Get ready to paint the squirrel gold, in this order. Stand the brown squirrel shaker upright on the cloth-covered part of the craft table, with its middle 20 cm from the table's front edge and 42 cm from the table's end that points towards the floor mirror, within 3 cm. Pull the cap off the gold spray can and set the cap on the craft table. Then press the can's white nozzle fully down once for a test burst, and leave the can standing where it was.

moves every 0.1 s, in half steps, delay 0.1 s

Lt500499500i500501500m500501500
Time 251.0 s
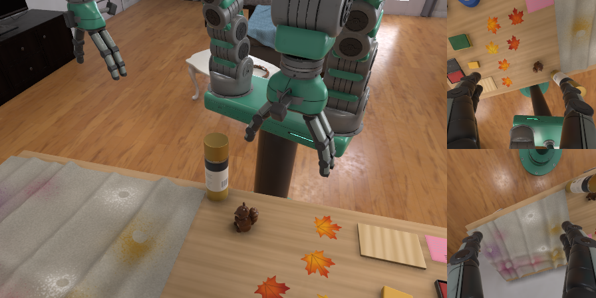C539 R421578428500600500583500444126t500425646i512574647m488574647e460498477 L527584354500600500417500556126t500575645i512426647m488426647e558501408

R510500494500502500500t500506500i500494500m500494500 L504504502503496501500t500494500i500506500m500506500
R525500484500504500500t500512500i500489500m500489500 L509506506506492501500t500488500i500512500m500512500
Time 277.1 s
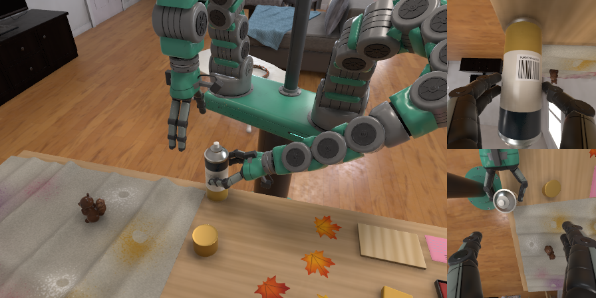C539 R478603400501600501468501405126t500425645i512574647m488574647e501510453 L496647406416547528468500405067t500542645i512459647m488459647e603575380

R447490517 L531482490t500517500i500483500m500483500
R461492513 L539480487t500516500i500482499m500482499
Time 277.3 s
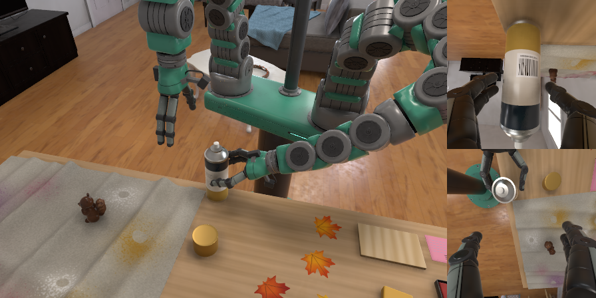C539 R471602402501600501468502405126t500424645i512574647m488574647e497509454 L499646405416547528468500405084t500551646i512450647m488451647e605573381

R476496508 L548474482t500519500i500482500m500482500
R492498503 L558466480t500516500i500484500m500484500
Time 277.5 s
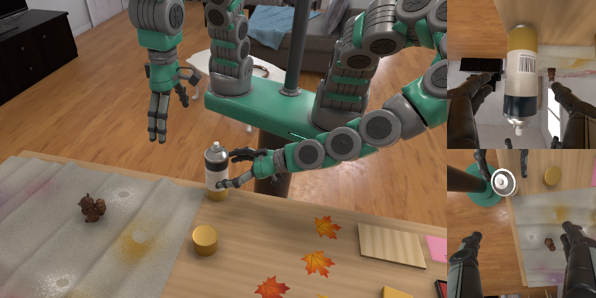C539 R467601403501600501468502405126t500424645i512574647m488574647e493508455 L505642403416547528468500405111t500565646i512436647m488437647e610567383

L563462477t500511500i500490500m500489500
L563464479
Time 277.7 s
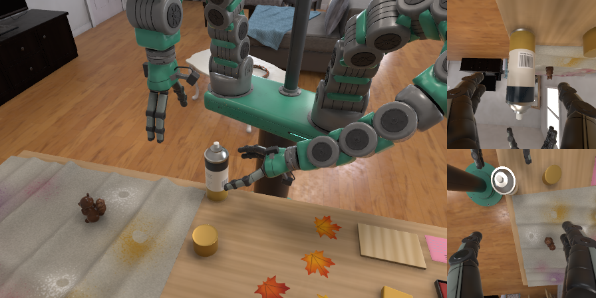C539 R467601403501600501468502405126t500424645i512574647m488574647e493508455 L512638400416547528468500405126t500574646i512427647m488427647e615560385

L552472481t500501500
L536478487
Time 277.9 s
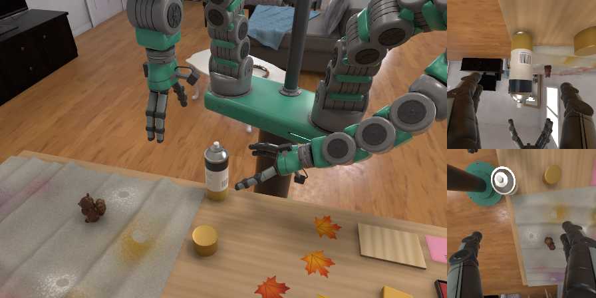C539 R467601403501600501468502405126t500424645i512574647m488574647e493508455 L517636399416547528469500405126t500575646i512426647m488425647e617557387

L521488492
hold
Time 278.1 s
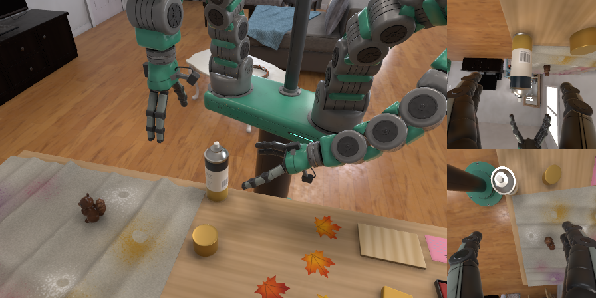C539 R467601403501600501468502405126t500424645i512574647m488574647e493508455 L520634398416547528468500405126t500575646i512426647m488425647e619554388

hold
hold
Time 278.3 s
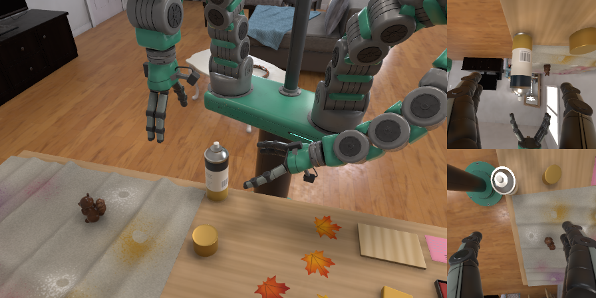C539 R467601403501600501468502405126t500424645i512574647m488574647e493508455 L521633397416547528468500405126t500575646i512426647m488425647e619553389

hold
L502500499
hold
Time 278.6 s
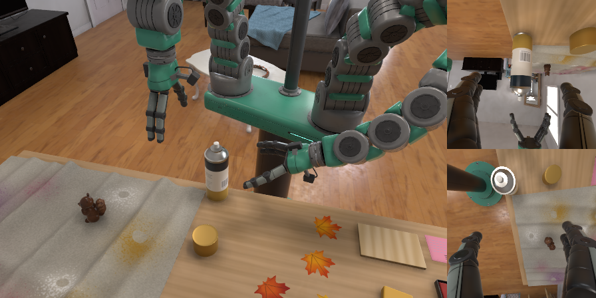C539 R467601403501600501468502405126t500424645i512574647m488574647e493508455 L521633397416547528468500405126t500575646i512426647m488425647e619553389

hold
hold
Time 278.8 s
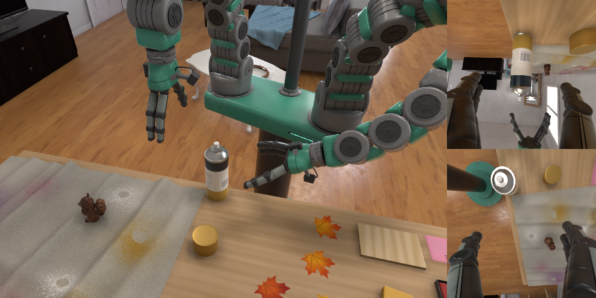C539 R467601403501600501468502405126t500424645i512574647m488574647e493508455 L521633397416547528468500405126t500575646i512426647m488425647e620553389

hold
hold
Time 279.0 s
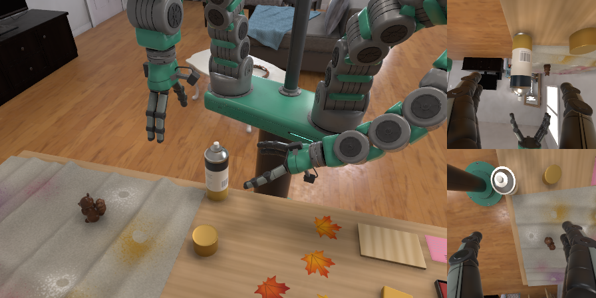C539 R467601403501600501468502405126t500424645i512574647m488574647e493508455 L521633397416547528468500405126t500575646i512426647m488425647e620553389

hold
hold
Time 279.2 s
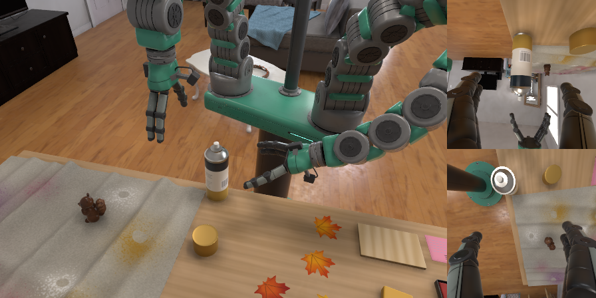C539 R467601403501600501468502405126t500424645i512574647m488574647e493508455 L521633397416547528468500405126t500575646i512426647m488425647e619553389

hold
hold
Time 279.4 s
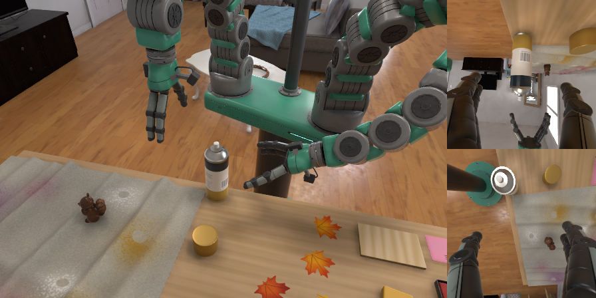C539 R467601403501600501468502405126t500424645i512574647m488574647e493508455 L521633397416547528468500405126t500575646i512426647m488425647e619553389

done
